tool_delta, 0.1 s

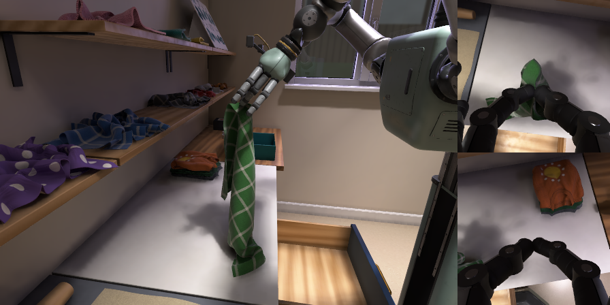R 104 96 1026, -60 78 16, 26 -1 97, 0, tips 0 -9 144, 23 90 138, 0 5 147, -23 91 138. L 44 95 708, -62 79 6, 9 0 100, 0, tips 0 10 145, 23 -78 145, 0 -6 148, -23 -77 145. Base. Camera 1268, 1 32 95, 100 -2 0

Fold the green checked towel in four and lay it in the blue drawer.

R500500500500500500501t500501499i500500500m500496499r500500500 L500500500t500483491i500500500m500529483r500500500 B500500500
